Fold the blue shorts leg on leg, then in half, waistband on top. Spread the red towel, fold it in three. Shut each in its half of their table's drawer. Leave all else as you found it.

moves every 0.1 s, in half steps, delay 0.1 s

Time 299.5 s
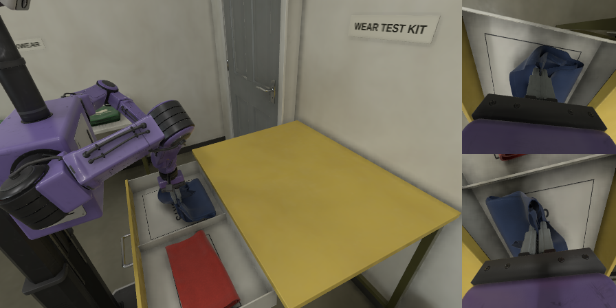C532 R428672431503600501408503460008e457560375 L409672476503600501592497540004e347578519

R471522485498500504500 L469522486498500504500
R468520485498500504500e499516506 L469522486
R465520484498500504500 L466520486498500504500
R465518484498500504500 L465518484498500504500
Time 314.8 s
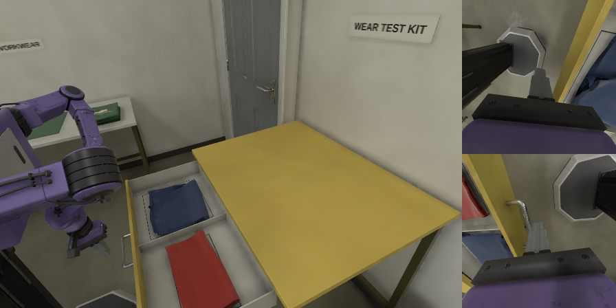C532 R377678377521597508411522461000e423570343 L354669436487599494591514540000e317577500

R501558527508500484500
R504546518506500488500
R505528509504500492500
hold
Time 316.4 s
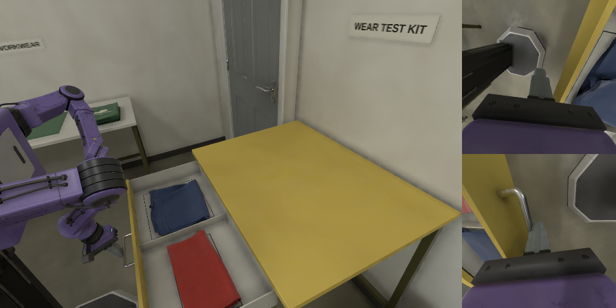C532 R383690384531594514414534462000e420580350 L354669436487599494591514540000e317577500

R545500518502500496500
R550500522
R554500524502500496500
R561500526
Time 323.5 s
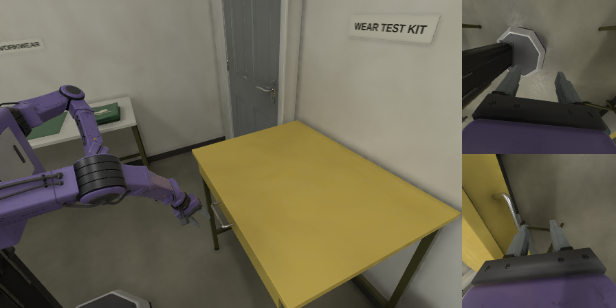C532 R455684414540590518418544464043e422575346 L354669436487599494591514540069e317577500

R458456446494500512512 L499498498500500500506
R461456447494502512500 L500498500
R463456445496502511510 L500498500500500500505
R464456447496502511500e506452452
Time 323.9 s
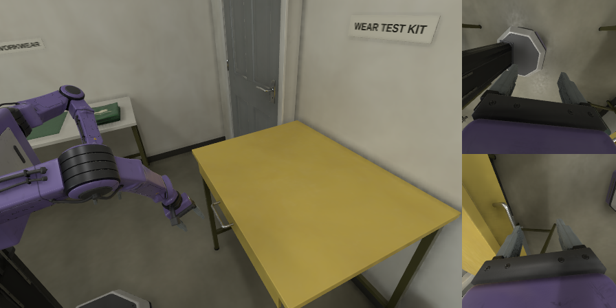C532 R448676405534593515415537462068e424565339 L354669436487599494591514540081e317577500

R463456445495500509511e504452449 L500500500500500500505
R462454448495500509500e502458448
R462456448495500509505e499458450 L500500500500500500503
R468462456496500508500e496462460
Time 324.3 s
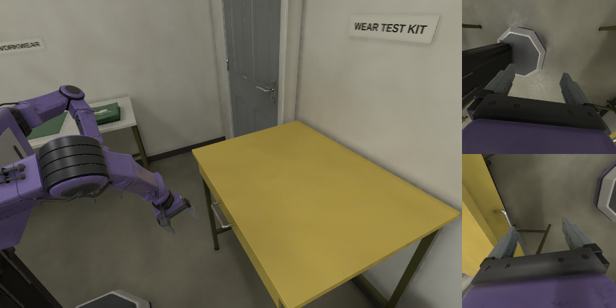C532 R443670397529595513413532462089e425556330 L354669436487599494591514540091e317577500

R475472464496500508500
R486484478
hold
R498498497
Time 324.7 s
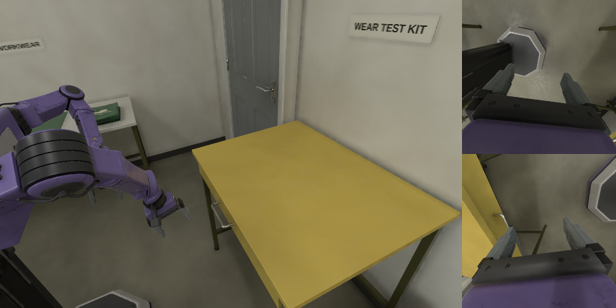C532 R438663390525596511412528462094e424551324 L354669436487599494591514540094e317577500

hold
hold
hold
hold
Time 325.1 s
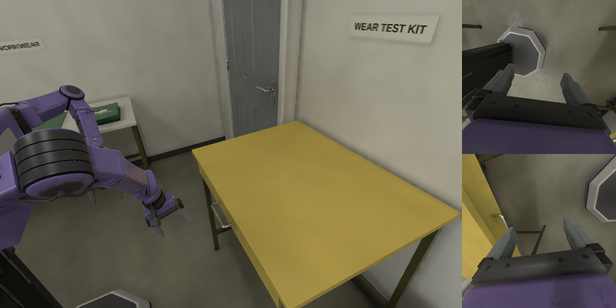C532 R437663389524596511412527461094e424550324 L354669436487599494591514540094e317577500

hold
hold
hold
hold
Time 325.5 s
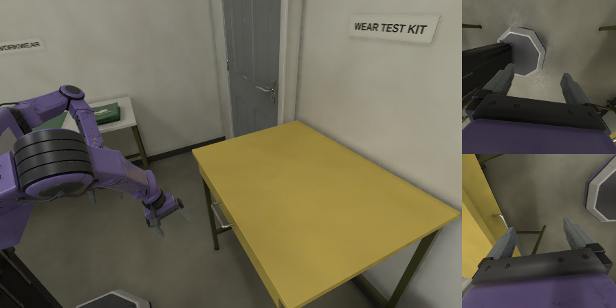C532 R437663389524596511412527461094e424550324 L354669436487599494591514540094e317577500

done
